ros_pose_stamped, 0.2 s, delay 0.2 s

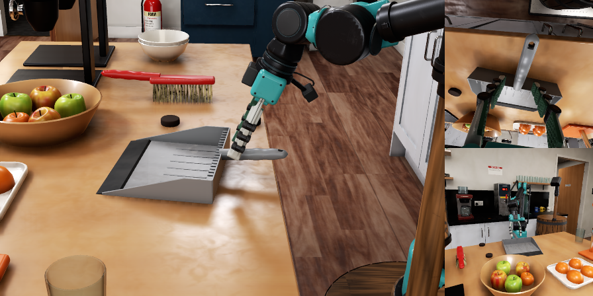R 432 326 70, 6 38 -92, -99 15 0, 60. Camera -684 384 572, 91 -2 -42, -2 -100 2
pose: {position: {x: 0.4317, y: 0.3260, z: 0.0699}, orientation: {x: -0.640, y: 0.742, z: 0.129, w: 0.150}}
gripper: {position: 0.0597}

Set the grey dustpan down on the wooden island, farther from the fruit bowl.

pose: {position: {x: 0.4342, y: 0.3397, z: 0.0325}, orientation: {x: -0.640, y: 0.742, z: 0.130, w: 0.151}}
gripper: {position: 0.0197}
